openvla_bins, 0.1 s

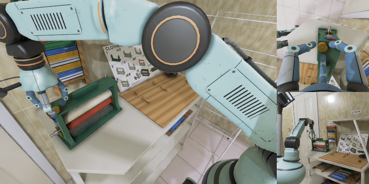R -284 50 434, -3 80 59, -46 -54 70, 42, tips 0 -30 146, 25 13 146, -25 16 147. Base. Camera 524, 3 -80 -60

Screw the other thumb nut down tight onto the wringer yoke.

132 123 128 128 128 128 83 128 129 128 128 128 128 128 128 128 128 128 128
